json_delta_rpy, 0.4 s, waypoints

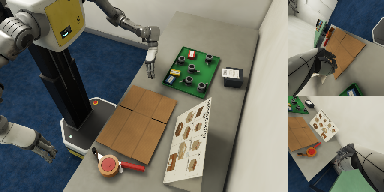R 388 -587 1271, -9 -17 -98, 94 32 -14, 28, tips 25 79 111, 26 123 130, 7 122 134, -12 121 129. L 494 234 929, 41 2 -91, 2 100 3, 26, tips 25 -79 111, 26 -120 132, 7 -122 134, -12 -121 129. Base. Camera 871 -699 1992, -26 54 -80, 90 43 -1

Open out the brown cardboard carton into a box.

{"right": {"position": {"x": 14.2, "y": 28.4, "z": -107.5}, "rotation": {"roll": -8.0, "pitch": 7.5, "yaw": 19.4}, "grip": 0.26, "thumb": {"thumb_x": 0.2, "thumb_y": -0.2, "thumb_z": 0.3}, "index": {"index_x": 0.3, "index_y": 0.0, "index_z": -0.5}, "middle": {"middle_x": -0.1, "middle_y": 0.2, "middle_z": 0.0}, "ring": {"ring_x": 0.0, "ring_y": 0.1, "ring_z": 0.0}}, "left": {"position": {"x": -9.2, "y": 12.7, "z": -19.5}, "rotation": {"roll": -5.3, "pitch": 8.8, "yaw": -0.4}, "thumb": {"thumb_x": 0.3, "thumb_y": 0.0, "thumb_z": 0.0}, "index": {"index_x": 0.3, "index_y": -3.8, "index_z": -2.1}, "middle": {"middle_x": 0.0, "middle_y": -0.1, "middle_z": 0.0}, "ring": {"ring_x": 0.0, "ring_y": -0.1, "ring_z": 0.0}}, "base": {"forward": -0.8, "left": -0.4, "turn_left": 0.0}}
